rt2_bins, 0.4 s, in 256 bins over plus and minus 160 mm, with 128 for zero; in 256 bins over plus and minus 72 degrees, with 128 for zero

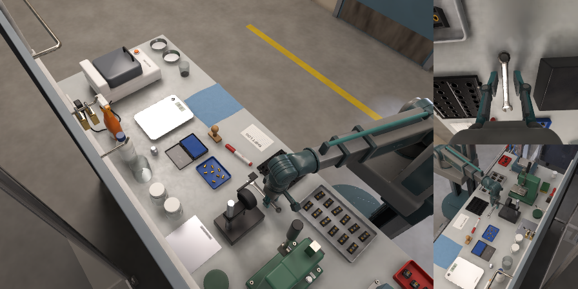R 216 583 17, 0 0 -100, 1 100 0, 31. Base. Camera -12 1018 1042, 44 -35 -83, -62 -79 0

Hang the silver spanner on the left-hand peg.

0 128 128 128 128 128 128 255 128 128 128
